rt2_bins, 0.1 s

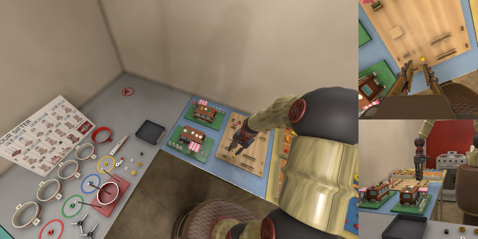R 485 -47 99, 0 0 -100, -62 -79 0, 29. Base. Camera 49 206 935, 58 12 -81, 21 -98 0

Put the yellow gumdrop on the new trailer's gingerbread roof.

0 127 123 120 128 128 122 198 128 128 128
